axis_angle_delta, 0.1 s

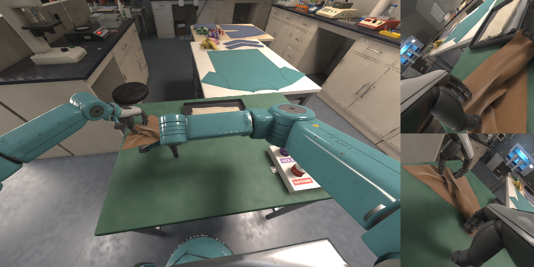R 492 45 818, -8 1 -100, 100 5 -8, 50, tips 15 14 124, 21 79 126, 4 79 125. L 628 200 820, 2 -1 -100, -85 52 -3, 40, tips 15 -20 124, 21 -74 125, 4 -74 125. Base. Head -8 50. Camera 184 -11 1263, 64 -9 -77, -14 -99 0

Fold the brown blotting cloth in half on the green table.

right position: 0.0 0.0 0.0; rotation: -0.04 0.84 -0.54 0.1; gripper: 5.0; thumb: 0.0 0.0 0.0; index: 0.0 0.0 0.0; middle: 0.0 0.1 0.0
left position: 0.0 0.0 -0.2; gripper: 4.0; thumb: 0.0 0.0 0.0; index: 0.0 0.0 0.0; middle: 0.0 0.0 0.0
base: 0.0 0.0 0.0
head: -0.1 0.0
